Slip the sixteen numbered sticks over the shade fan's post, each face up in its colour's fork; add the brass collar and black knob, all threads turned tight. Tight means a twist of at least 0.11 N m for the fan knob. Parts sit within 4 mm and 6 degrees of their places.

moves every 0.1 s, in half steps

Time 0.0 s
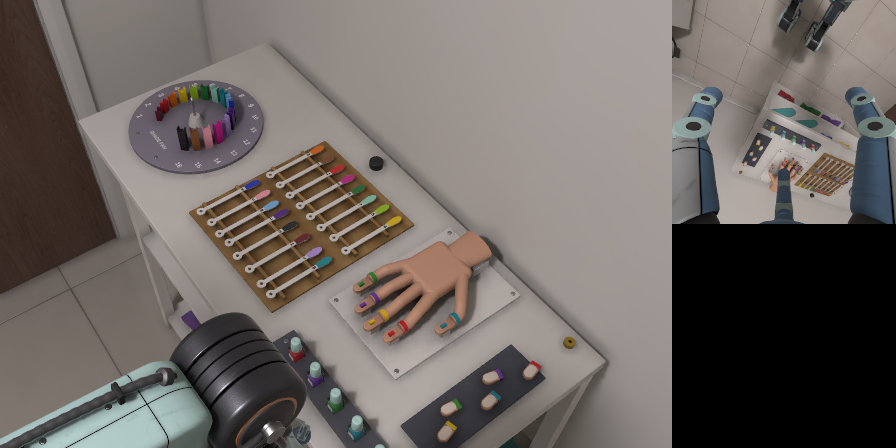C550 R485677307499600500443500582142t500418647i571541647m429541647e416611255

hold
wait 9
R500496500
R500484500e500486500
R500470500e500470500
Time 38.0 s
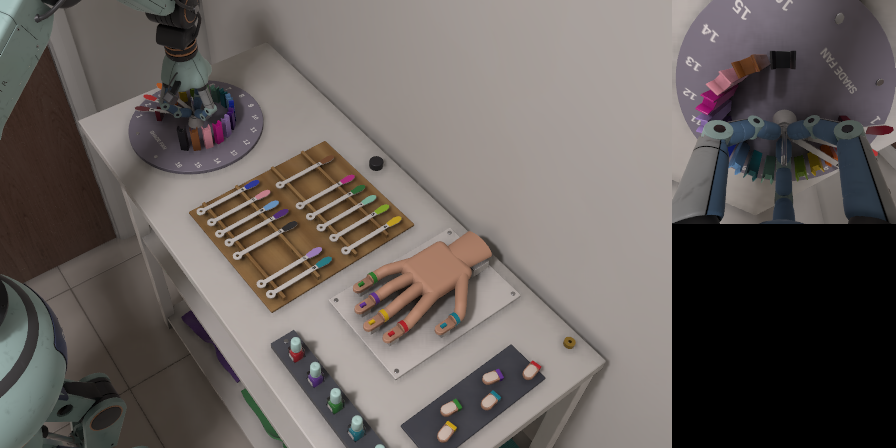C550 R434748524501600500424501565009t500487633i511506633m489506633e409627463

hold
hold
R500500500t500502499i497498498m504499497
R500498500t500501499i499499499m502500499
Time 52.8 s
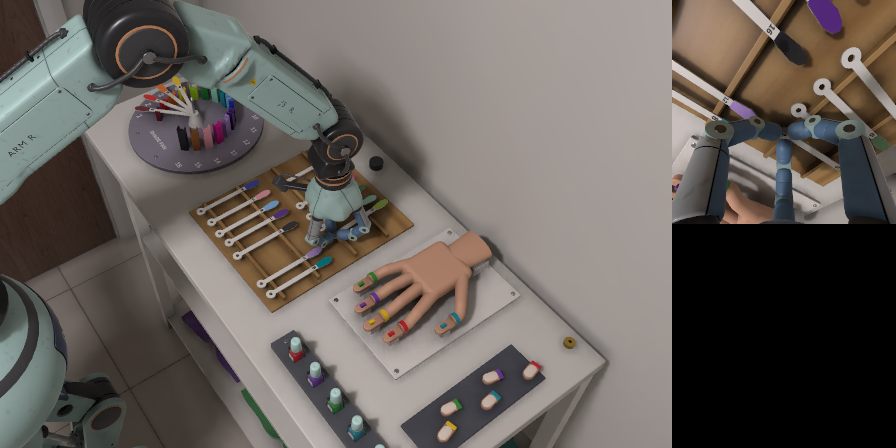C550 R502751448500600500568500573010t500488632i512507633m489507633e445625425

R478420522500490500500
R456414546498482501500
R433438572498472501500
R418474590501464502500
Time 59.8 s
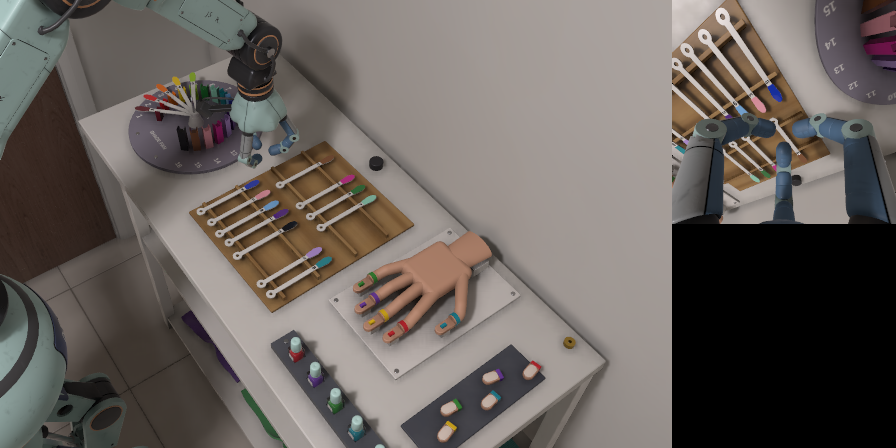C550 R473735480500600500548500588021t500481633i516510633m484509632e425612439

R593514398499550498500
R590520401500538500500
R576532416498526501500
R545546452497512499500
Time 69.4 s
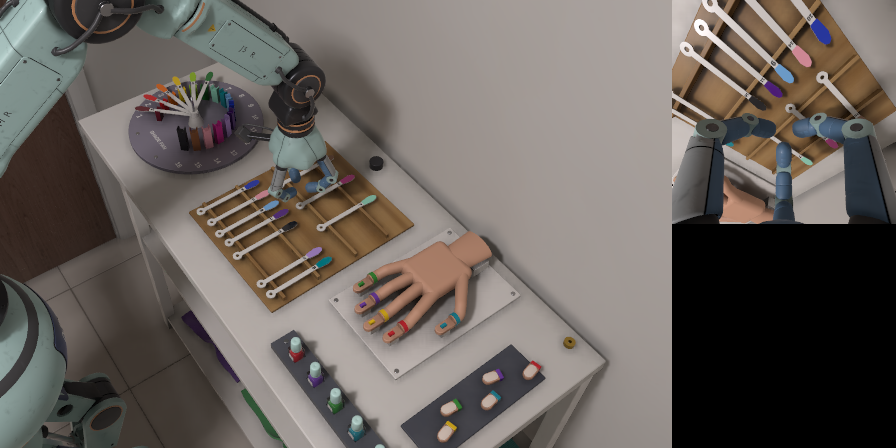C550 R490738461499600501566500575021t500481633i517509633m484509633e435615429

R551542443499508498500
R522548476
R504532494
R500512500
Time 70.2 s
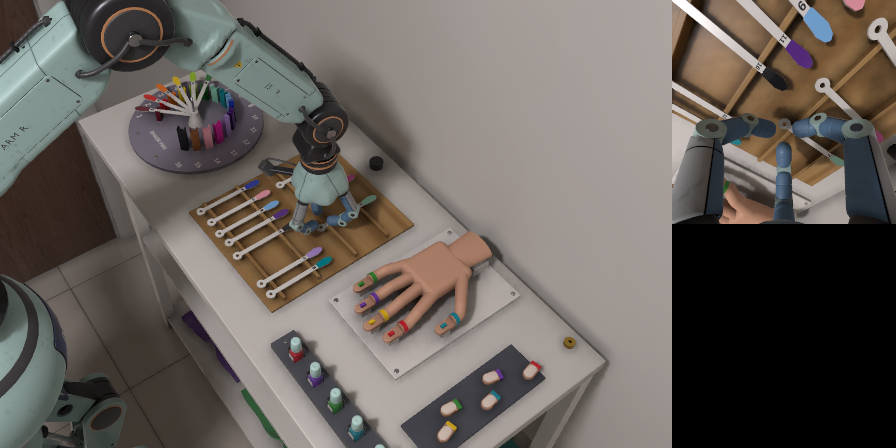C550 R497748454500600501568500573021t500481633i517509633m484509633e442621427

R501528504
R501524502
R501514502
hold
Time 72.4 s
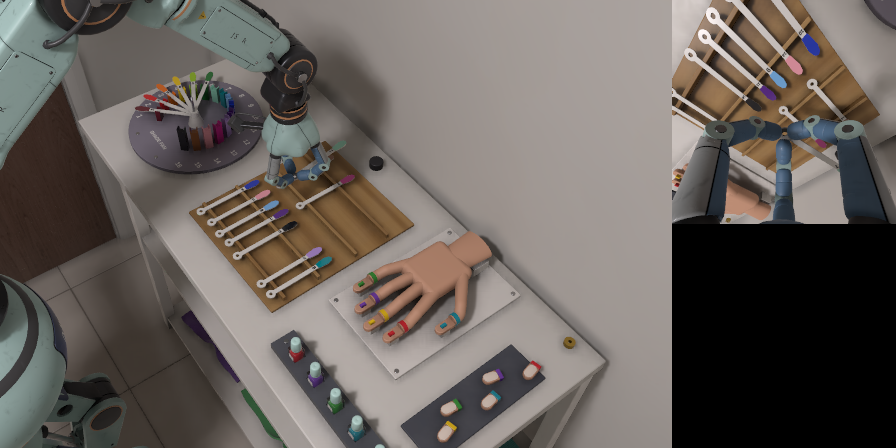C550 R483733469501600500561500579009t500488633i511506633m488507633e430612432

R415498595501482502500
R415500593501482502500
R415502595500482500500
R415500595500480500500
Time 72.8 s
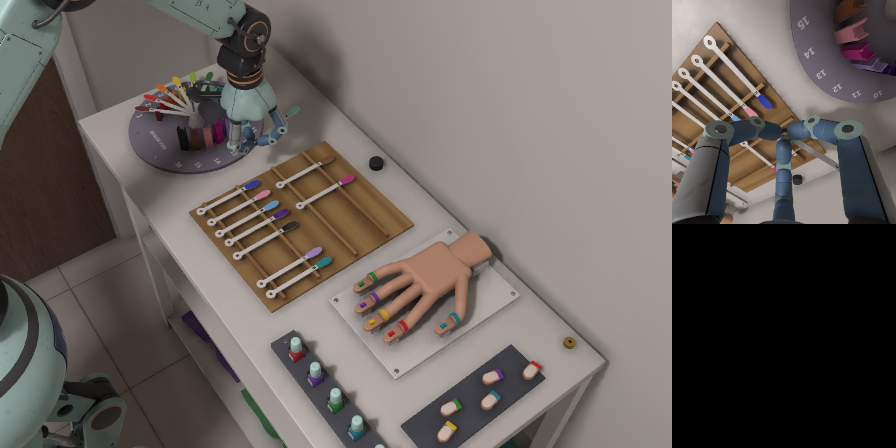C550 R464733490500600500550500587009t500488633i511506633m488507633e422611442

R415500593501482502500
R415500593503484501500
R416500592503486501500
R420500589501488502500
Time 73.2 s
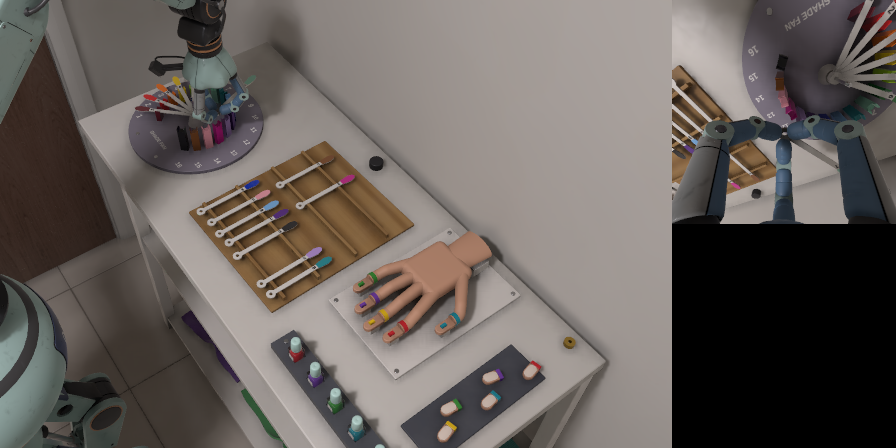C550 R446733510500600500539500592009t500488633i511506633m488507633e413614451

R432500577500492500500
R447500557
R467500534503498501500
R486500515
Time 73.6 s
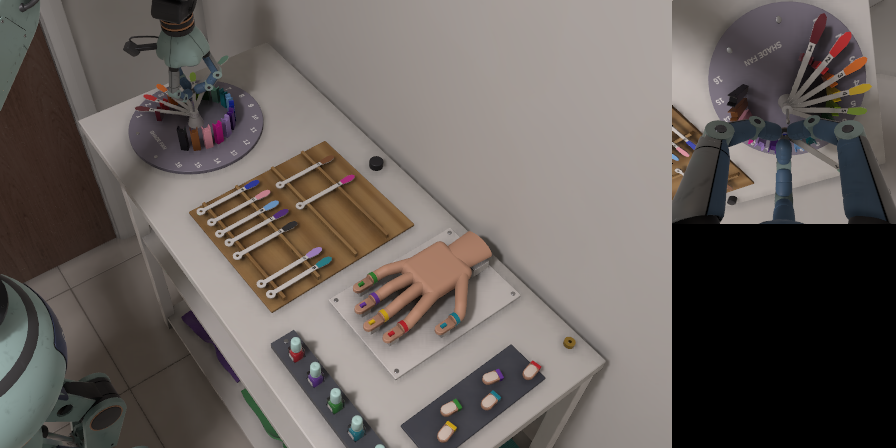C550 R434733523500600500535500594009t500488633i511506633m488507633e408618458

hold
hold
hold
hold
R500502500
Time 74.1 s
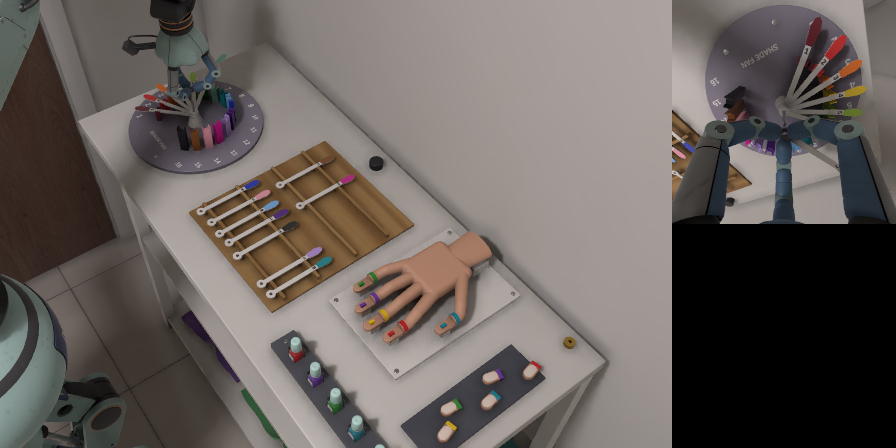C550 R433733523500600500535500594009t500488633i511506633m488507633e408618458

R500508500498500501500
R500512500498498501500
R500512500
R500510500
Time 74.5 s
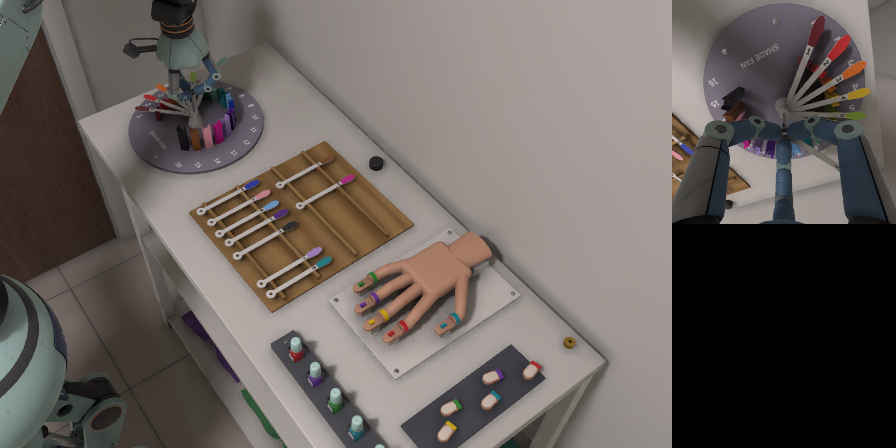C550 R433735523500600500534501594009t500488633i511506633m488507633e408620459

R500510500
R500512500
R500512500
R500512500
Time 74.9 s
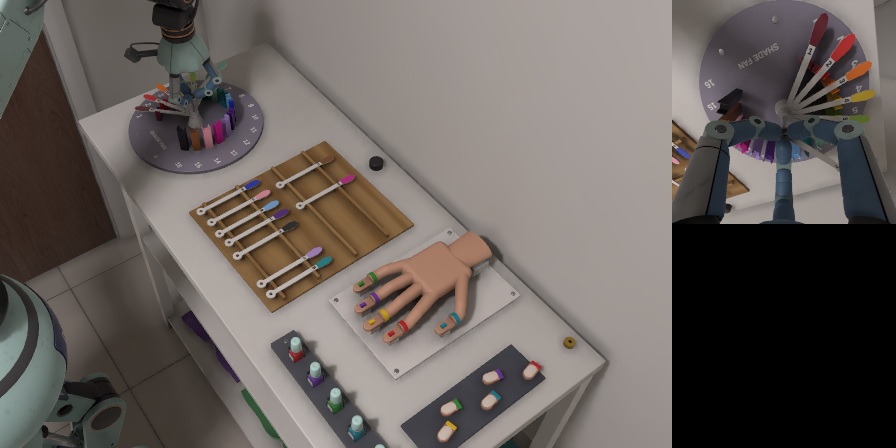C550 R433738523500600500534501594009t500488633i511506633m488507633e408621460

R500510500
R500512500
R500512500
R500512500
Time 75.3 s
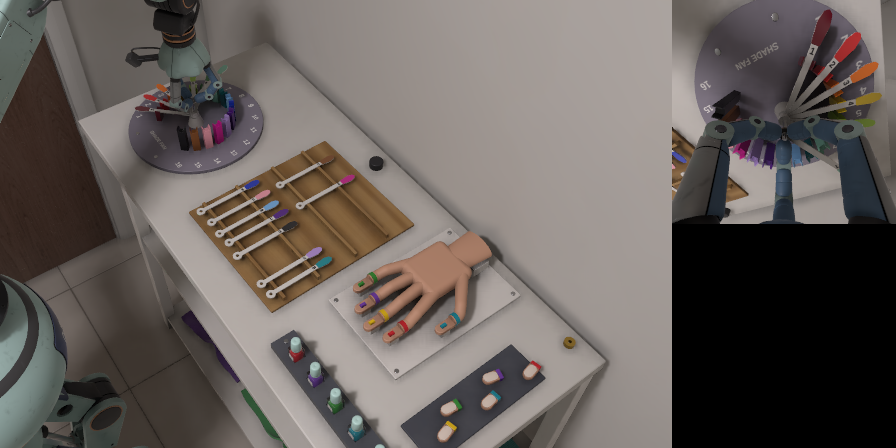C550 R433740523500600500534501594009t500488633i511506633m488507633e409622461

R500510500
R500510500
R500510500
R500512500
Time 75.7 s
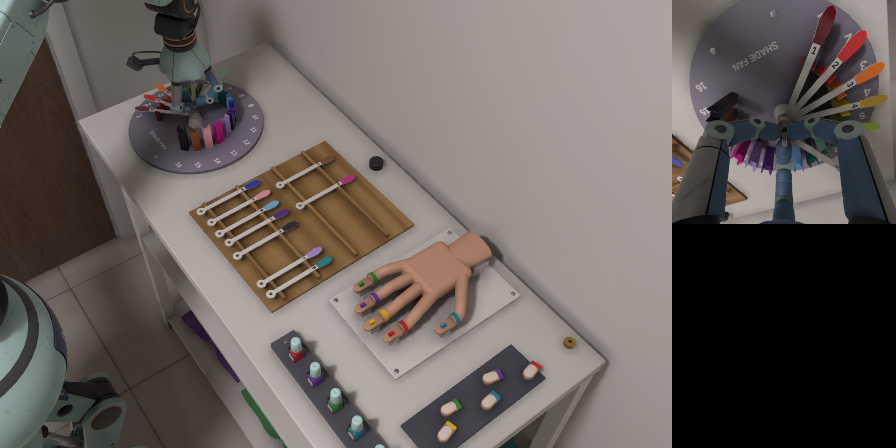C550 R433742523500600500534501594009t500488633i511506633m488507633e409624461

R500510500
hold
hold
R500504500
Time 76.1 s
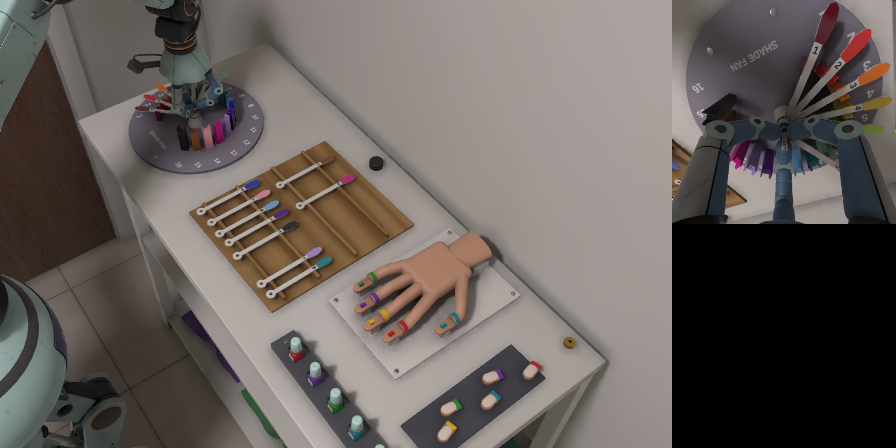C550 R433744523500600500534501594009t500488633i511506633m488507633e409624462

R500508500
R500512500
R500510500t500502499i496497497m505498497
R500506500
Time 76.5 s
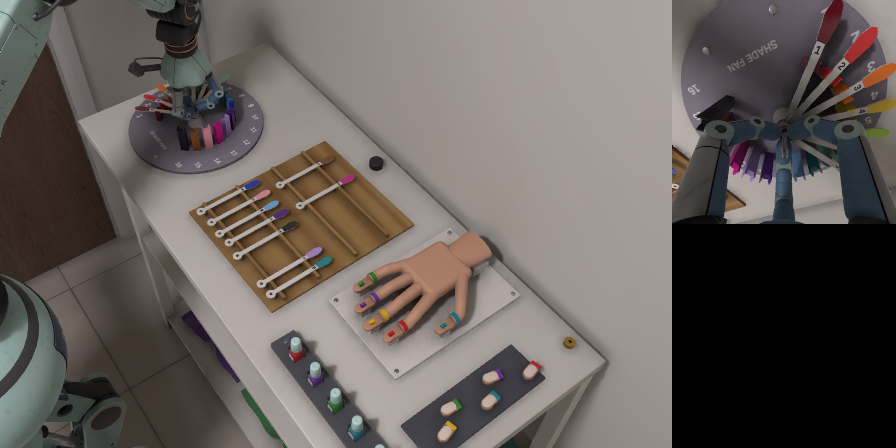C550 R433746523500600500534501594009t500488633i511506633m488507633e409625463

hold
hold
Ri497498498m504499498
R500498500t500501499i499499499m501499499
R500496500t500499500i501501500m499501500
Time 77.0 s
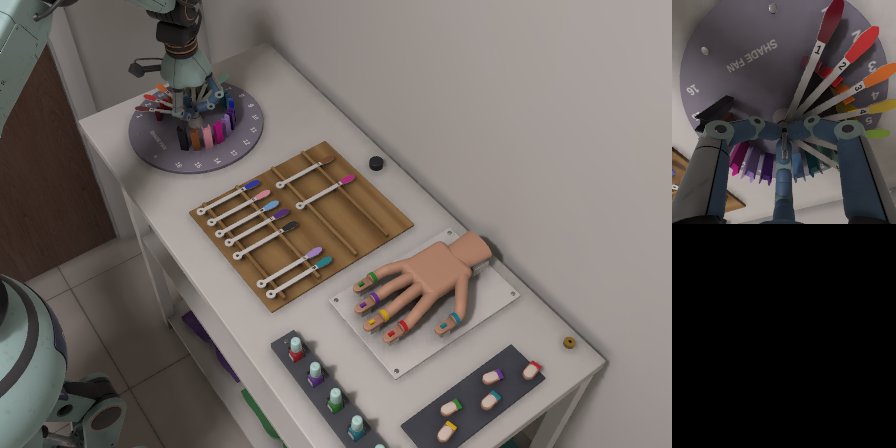C550 R433746523500600500534501594009t500488633i511506633m488507633e409626463

R500492500t500496500i503502500m497502500
R499474498t500494500i505503500m495503500
R502452493m497502500
R515440463500502500500
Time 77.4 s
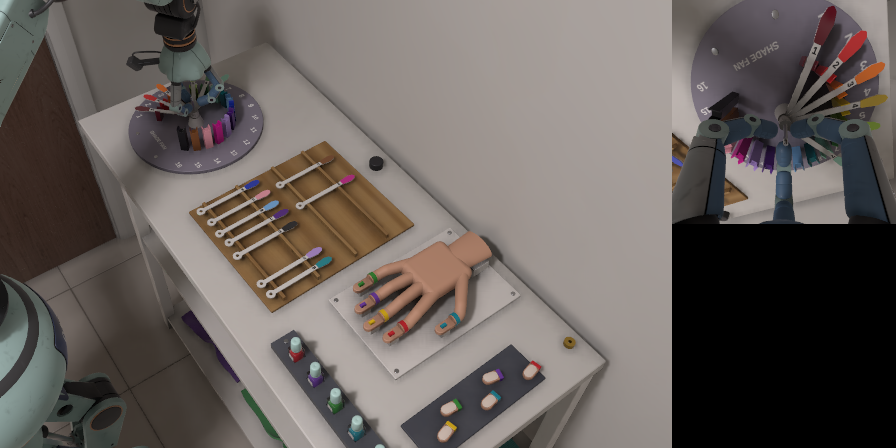C550 R434740523500600500534500594019t500483633i515509633m484509633e409622460

R531442427500504500500
R542466396500510500500i499499499
R548494381500516500500
R552506374498520501500
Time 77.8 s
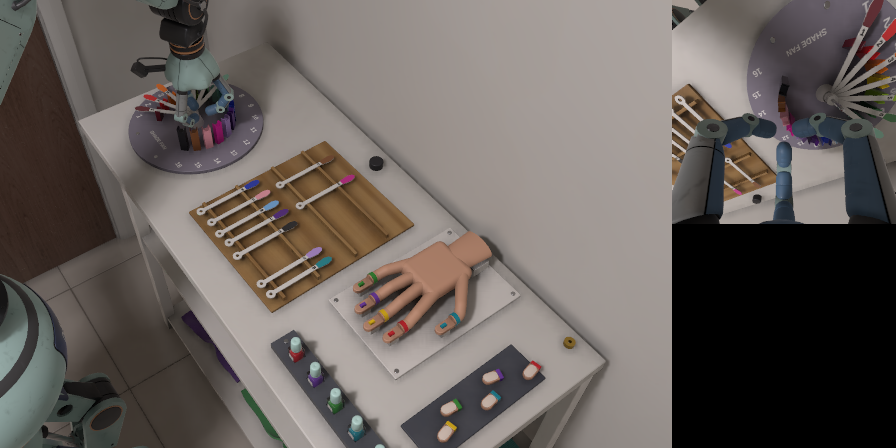C550 R442733503500600501541500591020t500482633i516509633m484509633e412609447

R552508374497522499500
R551508372497526499500
R550508375498526501500
R552508374500528500500
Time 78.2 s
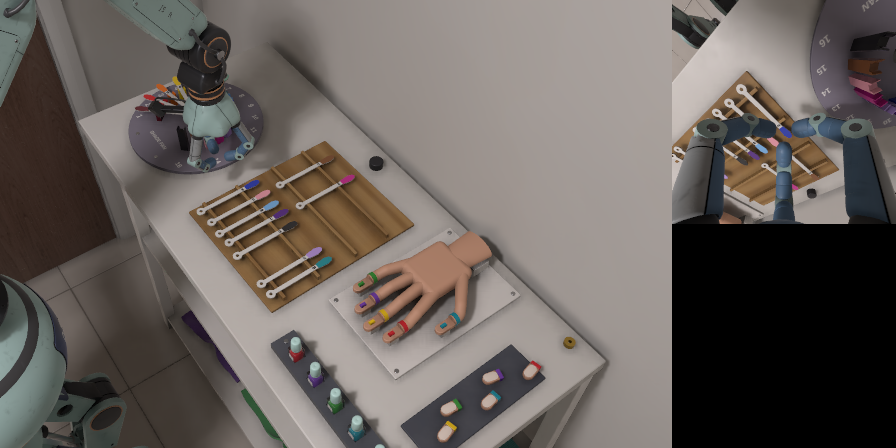C550 R453734476500600500557500582020t500482633i516509633m484509633e417603435

R554508373499528498500
R552506374497526499500
R551506372498524501500
R550508375498522501500
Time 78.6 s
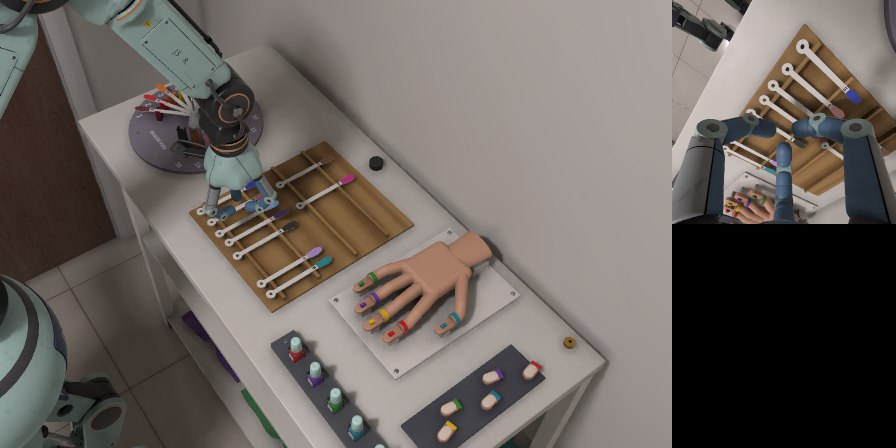C550 R464736448500600501572500570020t500482633i516509633m484509633e423600422

R552510376497520499500
R549518379497514499500
R544528389500510500500
R529542427
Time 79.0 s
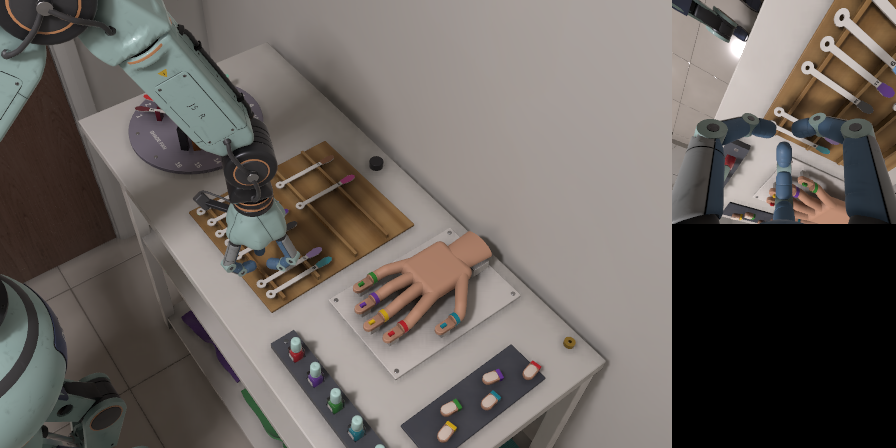C550 R474739422500600501579500561020t500482633i516509633m484509633e430602411

R515548468497500499500
R506534492
hold
hold
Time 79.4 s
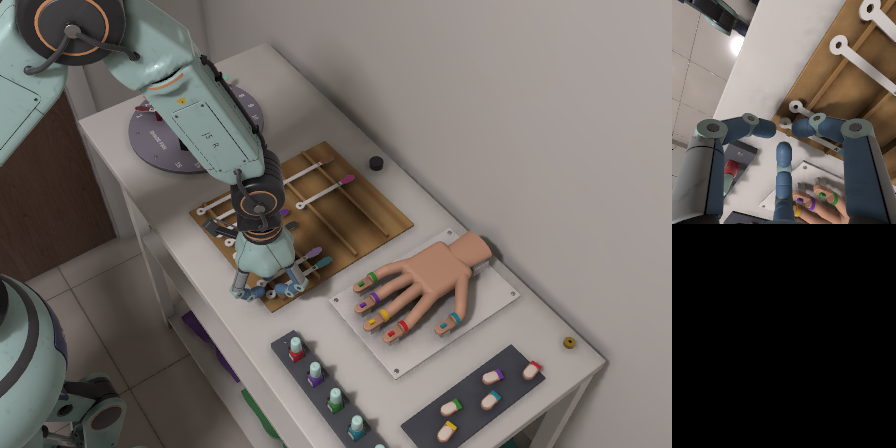C550 R476746418500600500579500561020t500482633i516509633m484509633e436607411

hold
R503510501
R505522503
R504526501
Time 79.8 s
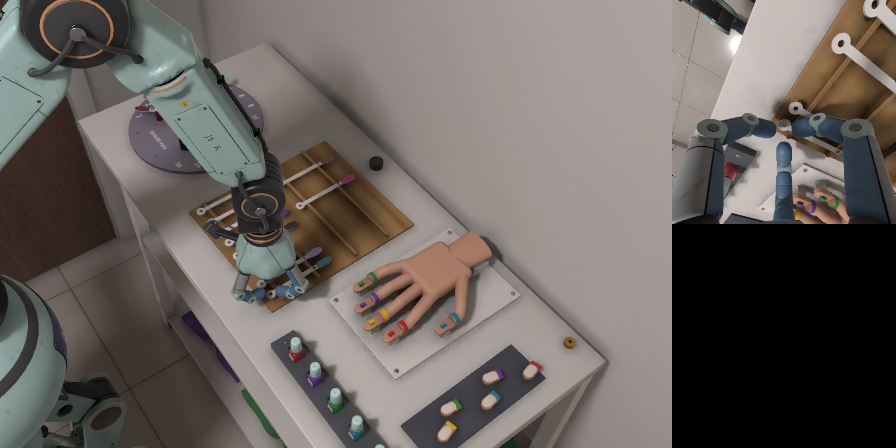C550 R476749418500600500579500561020t500482633i516509633m484509633e437608411

R503522501500502500500
R502514499
hold
R500500500
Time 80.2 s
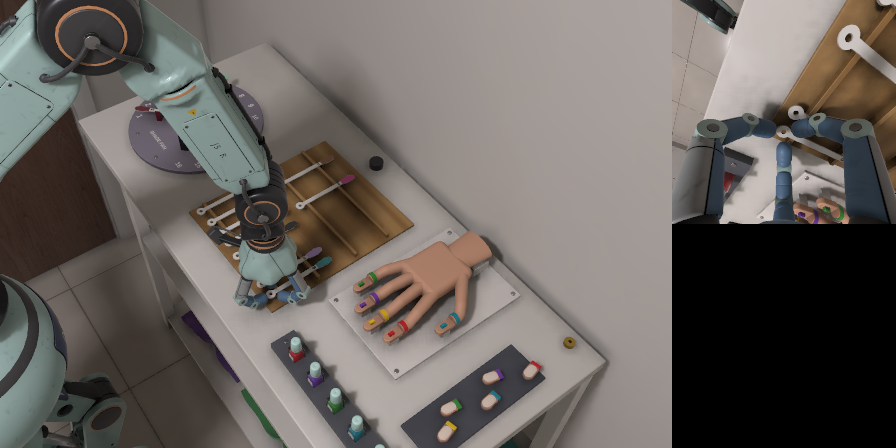C550 R477752418500600500580500560020t500482633i516509633m484509633e439611412

hold
Rt500505500i495498500m504497500
hold
Rt500505500i495498500m505497500
Rt500505500i495497500m505497500
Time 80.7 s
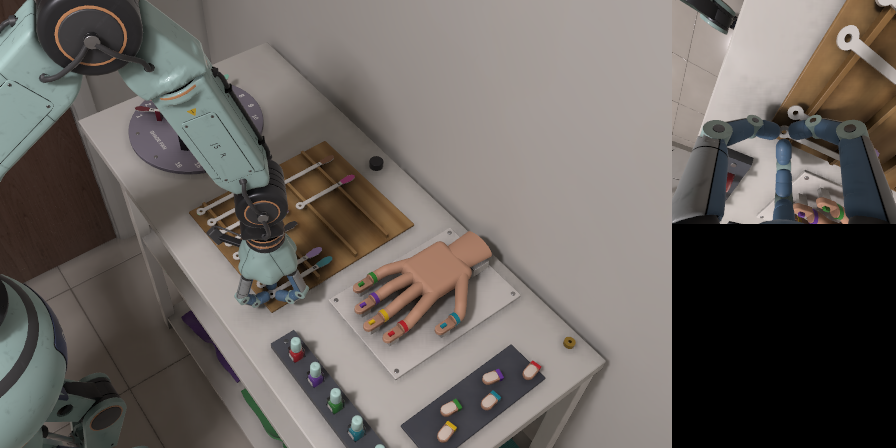C550 R477752418500600500580500560011t500487633i512507633m488507633e439610412

Rt500505500i495497500m505498500
Rt500501498i498499498m502499498
Rt500502497i496497496m504498496
Rt500502496
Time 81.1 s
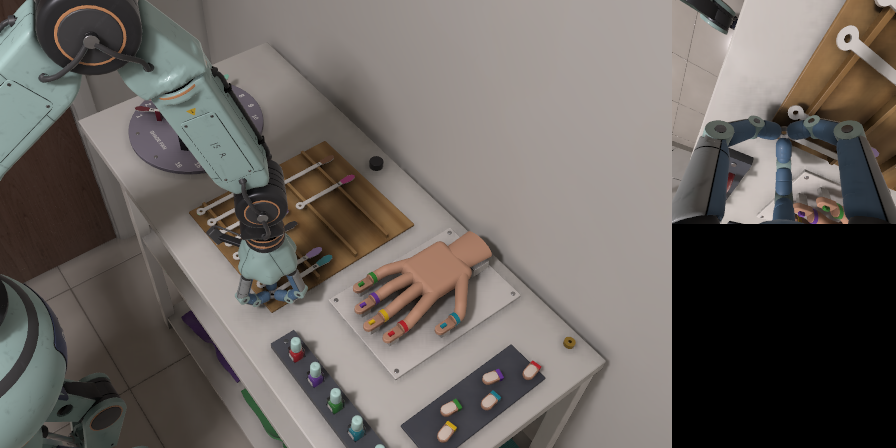C550 R477752418500600500580500560009t500487633i511506633m489506633e439610412

R500496500
R500474500t500503498i496498497
R497446505
R488422529500498500500
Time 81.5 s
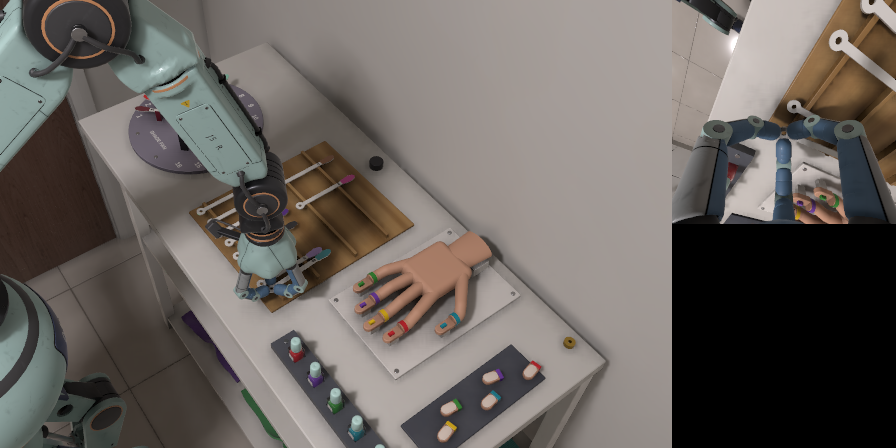C550 R477746419500600500580500560010t500487633i511506633m489506633e435606411

R476414556
R464440590500496500500
R454474612
R452492623501496502500
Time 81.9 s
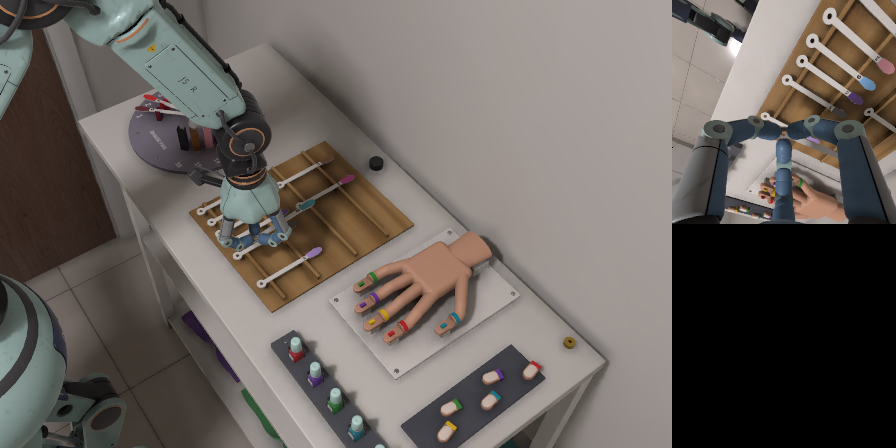C550 R469733436501600500578500562010t500487633i511506633m489506633e423599417

R450498624501496502500
R448502624503494501500
R450502624503494501500
R450500624503494501500
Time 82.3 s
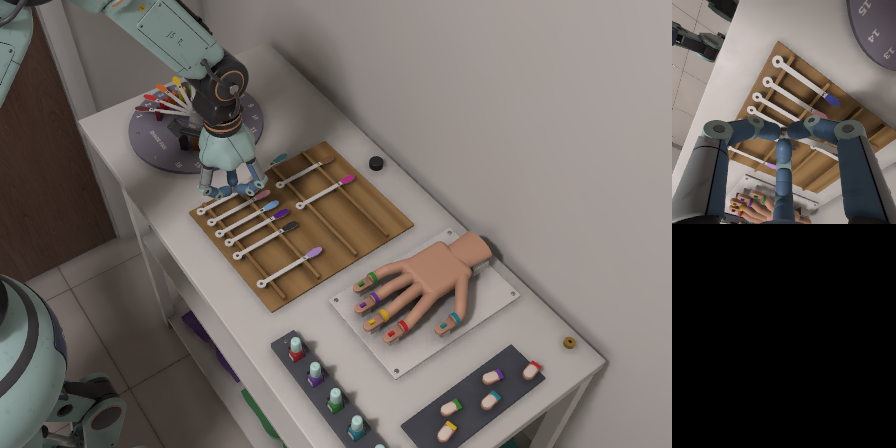C550 R458733463500600500576500565009t500487633i511506633m489506633e419601428

R450500624502494499500i495498496
R448500624
R448502626501496502500
R450502625501494502500
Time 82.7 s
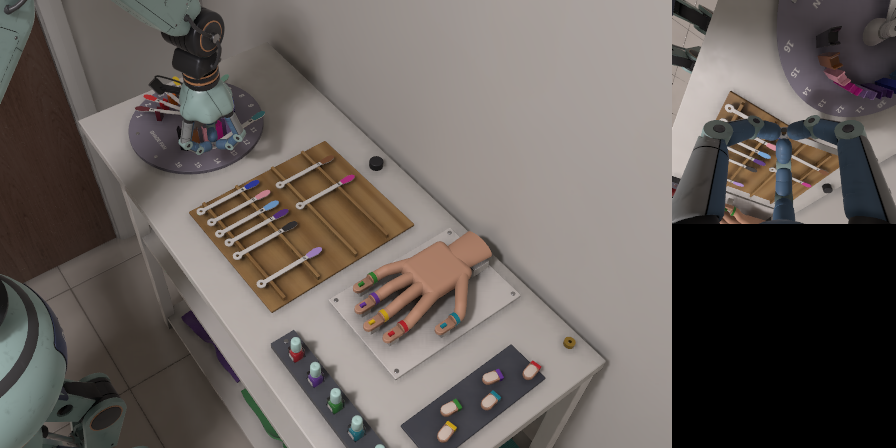C550 R447733489500600499574500568010t500487633i511506633m489506633e414606441

R451500621
R452500617503496501500
R453500614
R463500592
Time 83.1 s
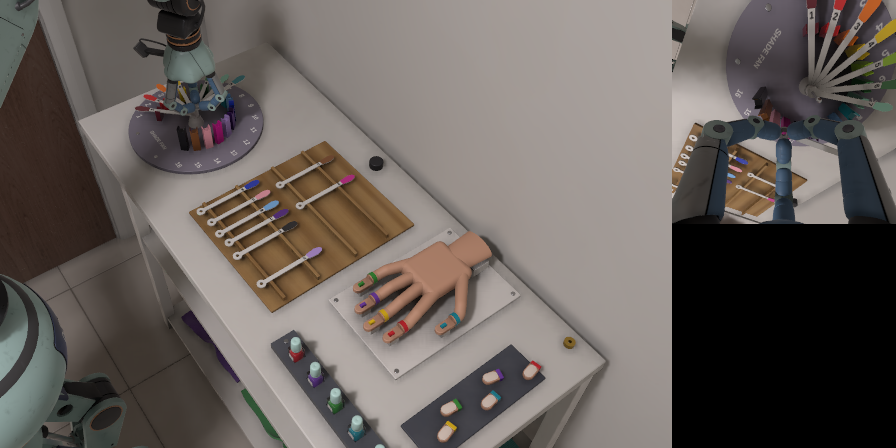C550 R437733515500600499572501570010t500487633i511506633m489506633e409615454

R473500566
R487500532
R497500509
R500500500502500499500
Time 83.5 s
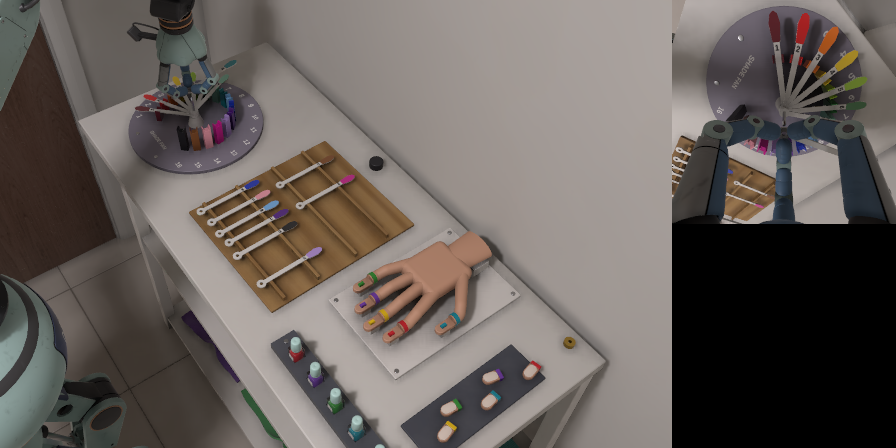C550 R433733524500600500572501570010t500487633i511506633m489506633e407619458

hold
hold
hold
R502504499502504499500
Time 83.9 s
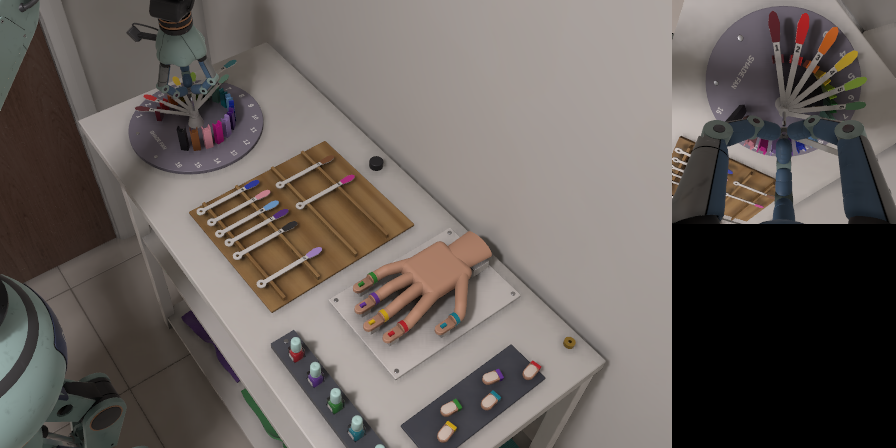C550 R433733524500600500572500570010t500487633i511506633m489506633e407618458

R502510499504508499500
R502512499503510497500
R500512500501510497500
R500510500
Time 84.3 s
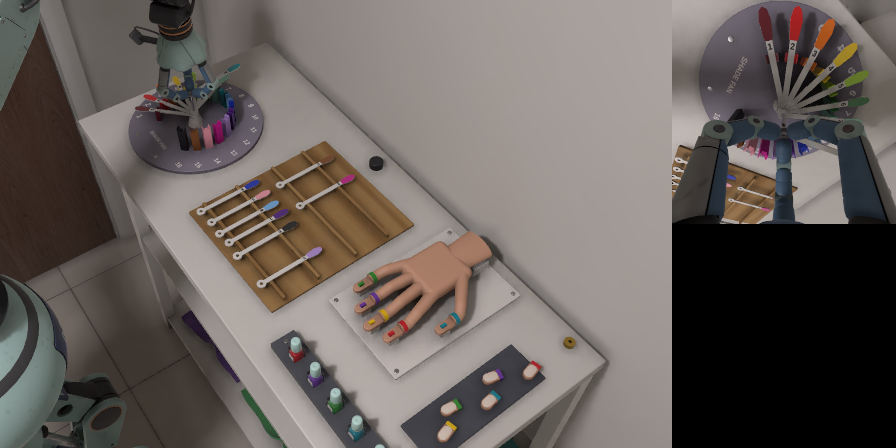C550 R433735524502600502576498565010t500487633i511506633m489506633e407619459

R500508500
R500506500
R500506500
R500506500
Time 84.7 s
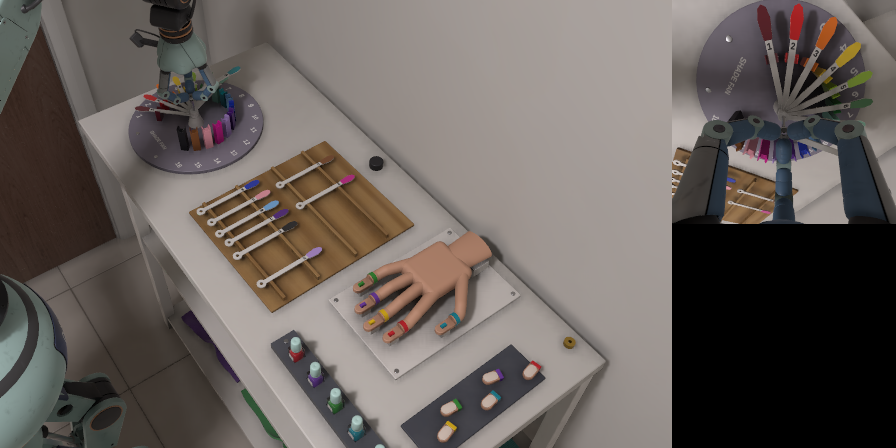C550 R433737524502600502576498565010t500487633i511506633m489506633e408619459

R500506500
R500508500
R500510500
R500510500
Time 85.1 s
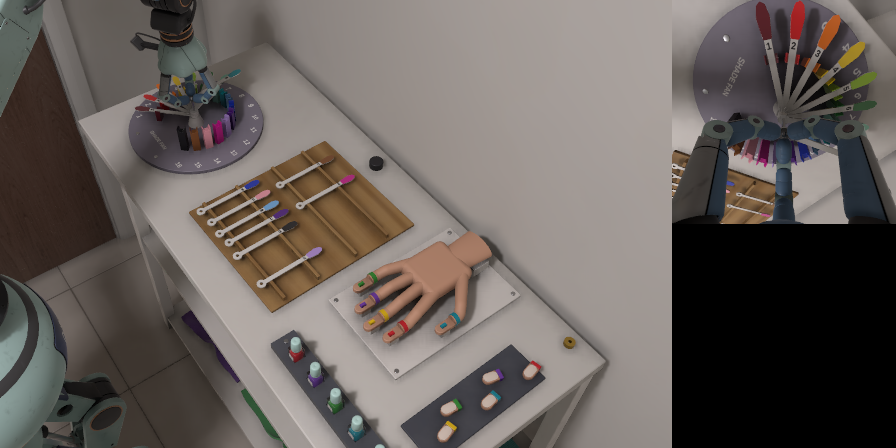C550 R433739524502600502576497565010t500487633i511506633m489506633e408620460

R500510500
R500510500
R502510499
R502510499
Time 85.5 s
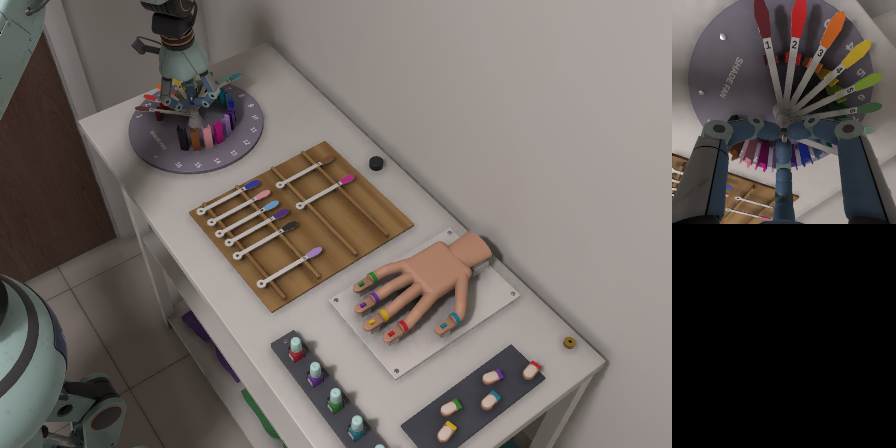C550 R434741523502600502576498565010t500487633i511506633m489506633e408622460

R500510500
R500510500
R500510500t500502499i494499497m503497498
hold
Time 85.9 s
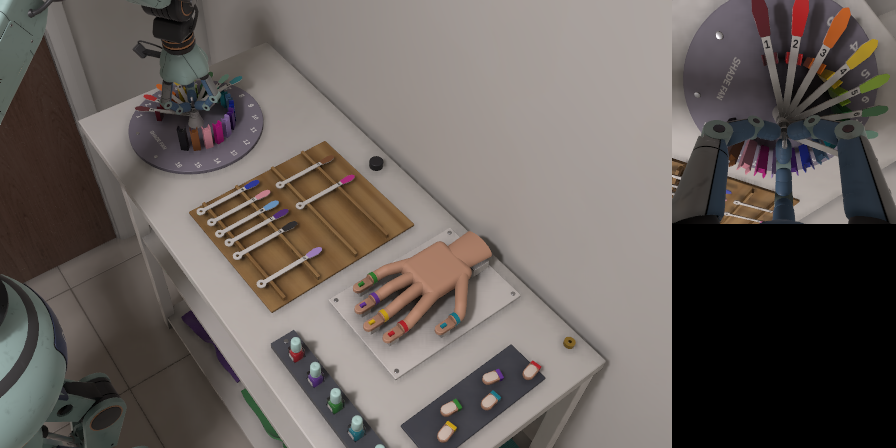C550 R434743523502600502576497565010t500487633i511506633m488506633e409623461

hold
R500500500
hold
Ri496498497m505498496
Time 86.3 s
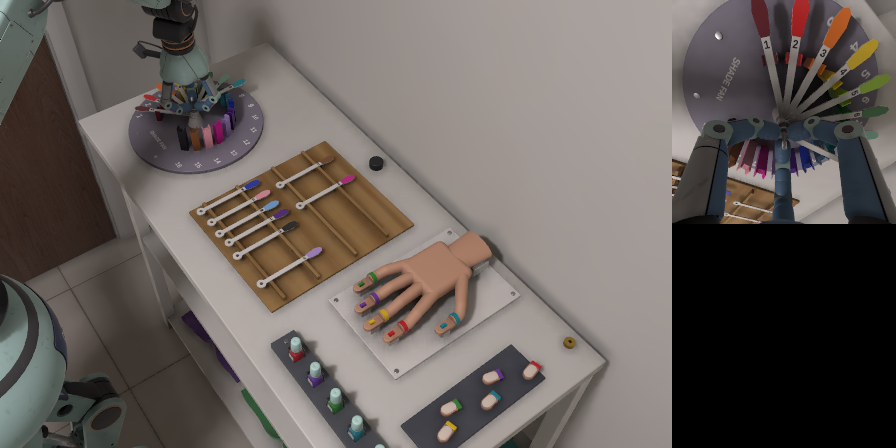C550 R434743524502600502576497565010t500487633i510507633m488505633e409623461

R500502500500490500500
R500506500500482500500
R500512500500486500500
R500514500
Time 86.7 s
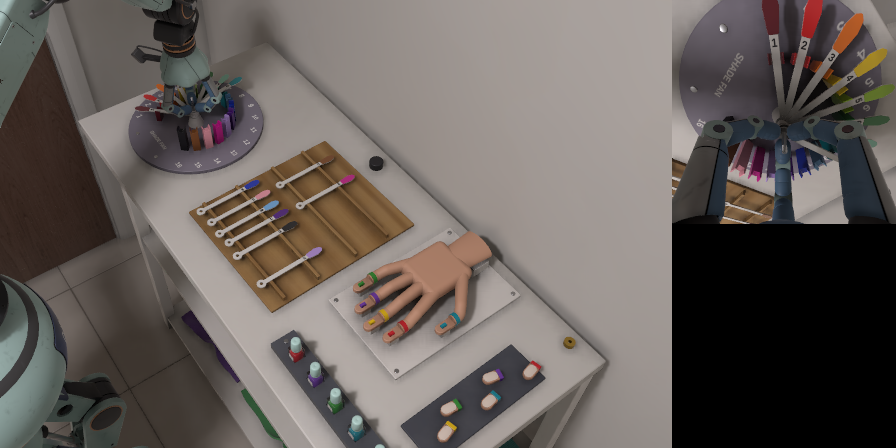C550 R434745524501600502570498571010t500487633i510507633m488506633e409624462

R500510500
hold
hold
R500500500t500501499i498499499m502499499
Rt500499500i499500500m500499500
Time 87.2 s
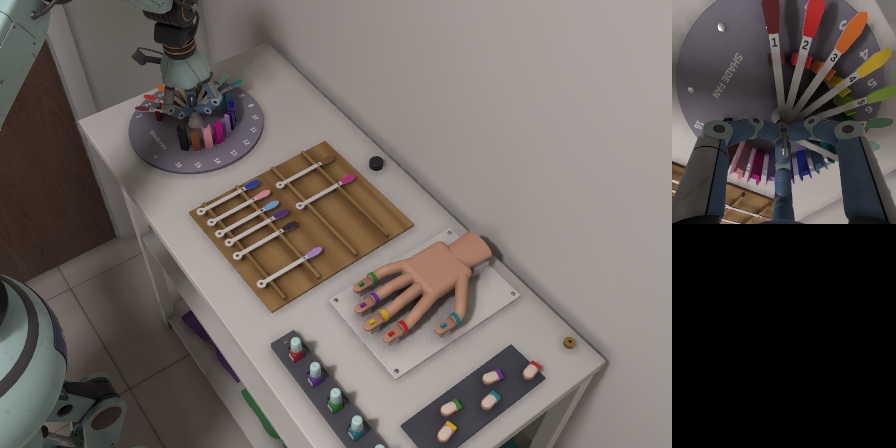C550 R434745524502600502570497571010t500487633i511507633m488506633e409624462

R500498500t500498500i502501500m498501500
R500492500t500495500i504502500m496502500
R500474500t500496500
R502456493m498502500
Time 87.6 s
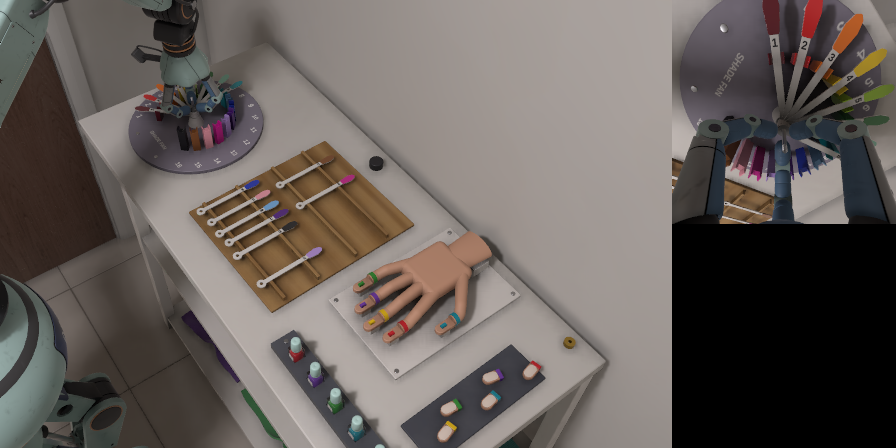C550 R434743524502600502570497571017t500483633i513508633m485507633e409623461

R508444468i502501500
R517444436498500501500m500501500
R524466406498498501500m500501500
R529494388
